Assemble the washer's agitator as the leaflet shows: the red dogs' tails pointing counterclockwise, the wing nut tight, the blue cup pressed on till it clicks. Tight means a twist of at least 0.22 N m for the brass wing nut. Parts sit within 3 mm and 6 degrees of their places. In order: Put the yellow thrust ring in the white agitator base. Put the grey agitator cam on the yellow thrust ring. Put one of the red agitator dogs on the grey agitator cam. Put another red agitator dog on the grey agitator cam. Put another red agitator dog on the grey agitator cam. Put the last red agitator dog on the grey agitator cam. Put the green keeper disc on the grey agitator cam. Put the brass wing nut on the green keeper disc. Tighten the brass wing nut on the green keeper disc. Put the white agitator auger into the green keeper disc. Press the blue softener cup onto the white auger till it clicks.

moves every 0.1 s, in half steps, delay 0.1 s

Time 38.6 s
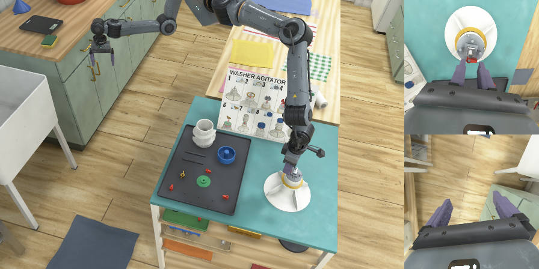C549 R376795623498599485401496485094e461752661 L596772439500600500450500414028e588661503

L404504482500552500500
L399518482500562500500
L396526482501566501500
L395530480501568501500e453524464
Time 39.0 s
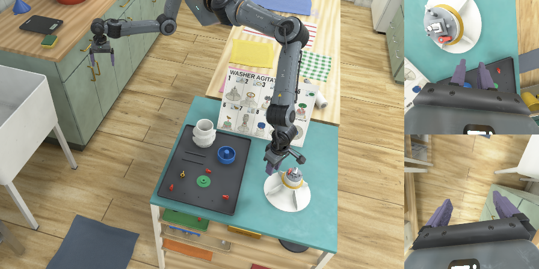C549 R376795623498599485401496485094e461752661 L577772435500600500421500438034e582659498

L397534480500568500500e456534467
L399536482500568500500
R500500500 L402540482500564500500
L407550482500558500500
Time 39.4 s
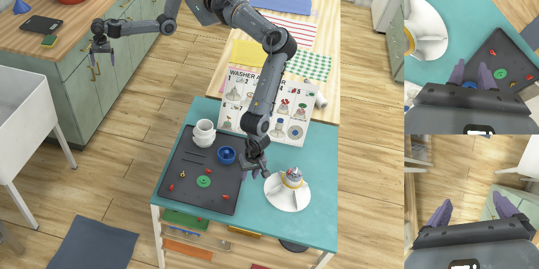C549 R376795623498599486401496485094e461752661 L554779431500600500401500486034e571666490

L430564486500546500500
L455572493500534500500
L480560496497518500500
L496542498
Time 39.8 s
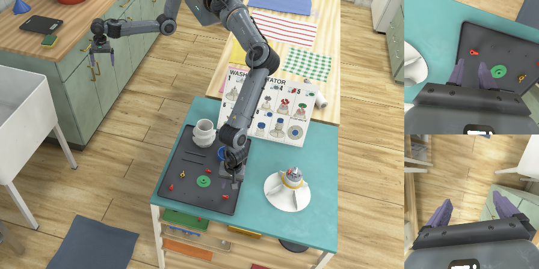C549 R375795623498599486401496485094e461752661 L538794428500600501403500524034e557679484

L501522499
L500508500
hold
hold
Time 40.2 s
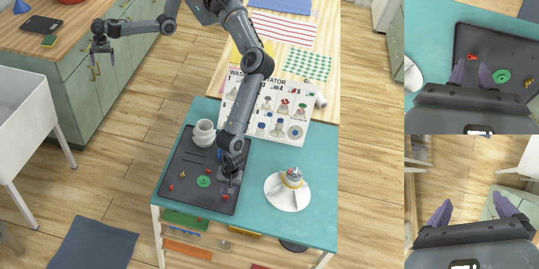C549 R375795623498599485401496485094e461752661 L538799428500600500403500524034e555681484

hold
hold
L499516499
L500530497
L500532500503500500500
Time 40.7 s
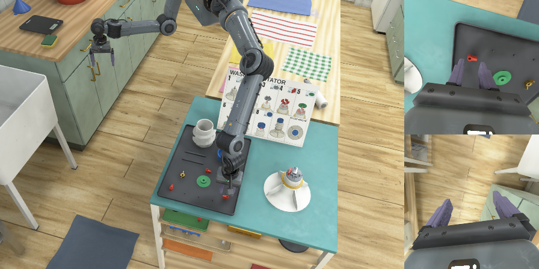C549 R376795623498599485401496485094e461752661 L538801427500600500403500524034e555682484

L501524501
L500520500
L501516499
L500510500
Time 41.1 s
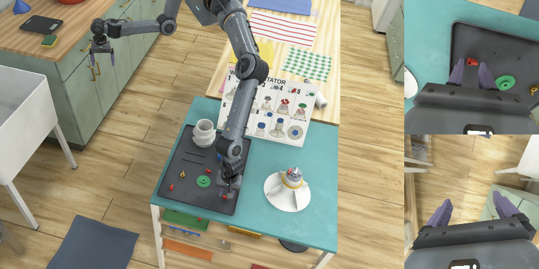C549 R376795623498599485401496485094e461752661 L538806427500600501403500524034e551687484

hold
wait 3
L500500500500500500484
hold
hold
